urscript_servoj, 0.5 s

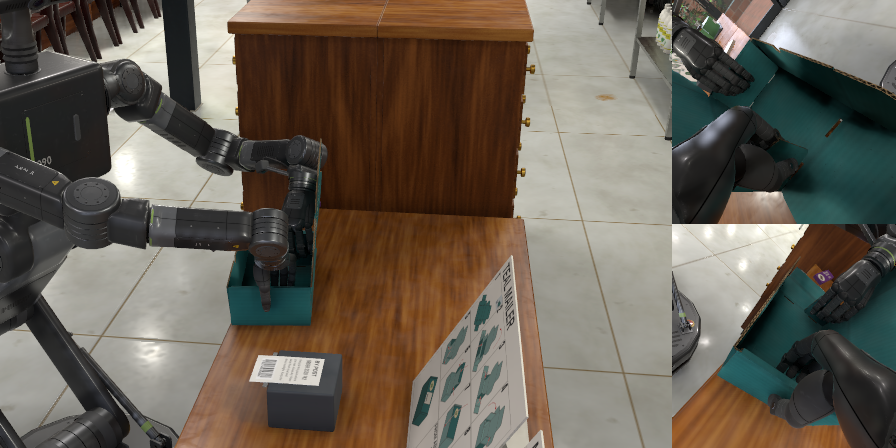R joints 76 -8 -80 30 109 -81 -89, 509 95 51, -1 0 -100, -53 85 0, 28, tips 16 26 123, 21 69 125, 4 71 124, -13 69 122, -27 71 109. L joints 18 46 -8 99 79 -83 -60, 423 303 35, 8 1 -100, -27 96 -1, 0, tips 19 -40 123, 22 -54 127, 4 -48 122, -12 -45 120, -28 -49 109. Torso joints 296. Base. Camera 1431 -1105 929, -49 76 -43, 84 54 0
servoj([1.3309, -0.1426, -1.3923, 0.5278, 1.9014, -1.4091, -1.5608]) # right
rq_move(179) # right
set_thumb([0.016, 0.026, 0.123]) # right
set_index([0.021, 0.069, 0.125]) # right
set_middle([0.004, 0.071, 0.124]) # right
set_ring([-0.013, 0.069, 0.122]) # right
set_little([-0.027, 0.071, 0.109]) # right
servoj([0.3143, 0.7986, -0.1453, 1.7313, 1.3843, -1.4546, -1.0513]) # left
rq_move(255) # left
set_thumb([0.019, -0.040, 0.123]) # left
set_index([0.022, -0.054, 0.127]) # left
set_middle([0.004, -0.048, 0.122]) # left
set_ring([-0.012, -0.045, 0.120]) # left
set_little([-0.028, -0.049, 0.109]) # left
set_torso([0.296])
set_base([0.000, 0.000, 0.0000])

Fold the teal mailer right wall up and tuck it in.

servoj([1.3225, -0.1491, -1.3980, 0.5184, 1.8916, -1.4021, -1.5735]) # right
rq_move(244) # right
set_thumb([0.017, 0.049, 0.117]) # right
set_index([0.021, 0.056, 0.122]) # right
set_middle([0.004, 0.066, 0.123]) # right
set_ring([-0.013, 0.065, 0.122]) # right
set_little([-0.027, 0.067, 0.109]) # right
servoj([0.3158, 0.7965, -0.1496, 1.7252, 1.3838, -1.4558, -1.0542]) # left
set_thumb([0.015, -0.072, 0.106]) # left
set_index([0.019, -0.031, 0.116]) # left
set_middle([0.005, -0.041, 0.117]) # left
set_little([-0.029, -0.049, 0.109]) # left
set_base([0.000, 0.000, 0.0002])
